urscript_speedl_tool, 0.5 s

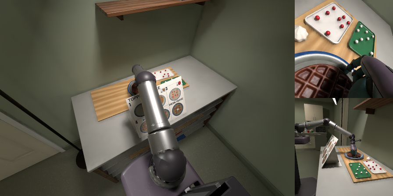R 5 763 788, -8 100 -3, 92 9 39, 45, tips 14 6 124, 15 86 126, 6 45 63, -10 42 56, -22 42 52. Base. Camera 806, 0 76 65, 100 0 0

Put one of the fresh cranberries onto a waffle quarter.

speedl(in_tool([-0.001, -0.008, -0.072, 0.00, 0.00, 0.00]), a=5)
rq_move(137)
set_thumb([0.000, 0.000, 0.000])
set_index([0.000, 0.000, 0.000])
set_middle([0.000, -0.004, 0.016])
set_ring([0.001, -0.002, 0.011])
set_little([0.000, -0.001, 0.009])
set_base([0.000, 0.000, 0.000])
